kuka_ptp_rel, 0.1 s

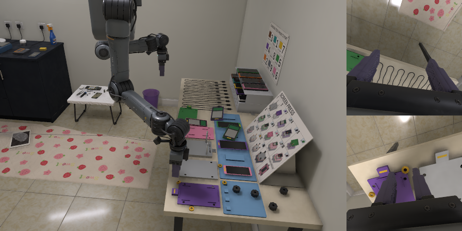R joints -6 -7 53 97 -21 -88 -18, 255 -503 72, 0 0 -100, 26 96 0, 34. L joints -32 -1 9 134 16 -103 -23, 239 311 195, 0 0 -100, 0 100 0, 94. Torso joints 620. Base. Camera 139 -1305 828, 10 85 -52, 99 -10 3

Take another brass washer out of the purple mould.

R: PTP_REL {A1 0.01, A2 0.06, A3 -0.22, A4 -0.01, A5 0.09, A6 -0.01, A7 0.14}
L: PTP_REL {A1 0.04, A2 0.02, A3 -0.07, A4 -0.03, A5 -0.01, A6 0.00, A7 0.08}
